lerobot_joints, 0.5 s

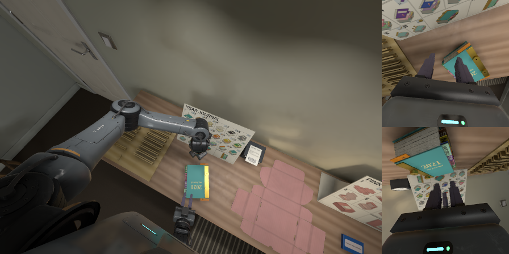R joints -31 17 -70 97 55 -5 2, 147 11 152, 77 25 -58, -30 95 0, 24. L joints 53 22 -90 89 -74 -34 -51, 370 74 165, 0 0 -100, -40 -92 0, 50. Torso joints 755. Base. Head 29 68. Camera 210 27 983, 33 18 -93, 48 -88 0
{"right_j1.pos": -31.3, "right_j2.pos": 17.1, "right_j3.pos": -69.9, "right_j4.pos": 97.2, "right_j5.pos": 54.9, "right_j6.pos": -5.3, "right_j7.pos": 1.8, "right_grip.pos": 25, "left_j1.pos": 52.9, "left_j2.pos": 21.9, "left_j3.pos": -90.1, "left_j4.pos": 89.5, "left_j5.pos": -73.8, "left_j6.pos": -33.8, "left_j7.pos": -50.6, "left_grip.pos": 53, "t1.pos": 755.0, "forward.pos": 0.0, "left.pos": 0.0, "turn_left.pos": 0.0, "pan.pos": 28.6, "tilt.pos": 68.2}

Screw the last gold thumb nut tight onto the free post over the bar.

{"right_j1.pos": -31.6, "right_j2.pos": 17.5, "right_j3.pos": -70.2, "right_j4.pos": 97.5, "right_j5.pos": 55.4, "right_j6.pos": -4.9, "right_j7.pos": 1.7, "right_grip.pos": 25, "left_j1.pos": 53.2, "left_j2.pos": 22.3, "left_j3.pos": -90.0, "left_j4.pos": 89.3, "left_j5.pos": -73.8, "left_j6.pos": -33.4, "left_j7.pos": -51.2, "left_grip.pos": 53, "t1.pos": 755.3, "forward.pos": 0.0, "left.pos": 0.0, "turn_left.pos": 0.0, "pan.pos": 28.6, "tilt.pos": 68.2}
